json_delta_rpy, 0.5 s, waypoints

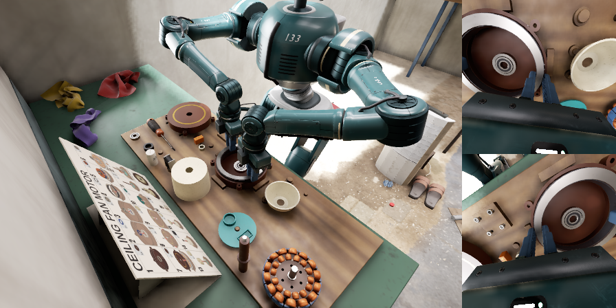R 364 51 882, -1 1 -100, 24 97 1, 15. L 400 195 882, 0 0 -100, 25 97 0, 15. Base. Camera 775 545 1485, -45 -54 -71, -76 65 -1

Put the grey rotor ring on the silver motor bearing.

{"right": {"position": {"x": 0.1, "y": 0.2, "z": -0.9}, "rotation": {"roll": 0.0, "pitch": -0.1, "yaw": -0.2}, "grip": 0.27}, "left": {"position": {"x": -0.1, "y": 0.1, "z": 0.0}, "rotation": {"roll": 0.1, "pitch": 0.0, "yaw": 0.0}, "grip": 0.28}, "base": {"forward": 0.0, "left": 0.2, "turn_left": 0.0}}
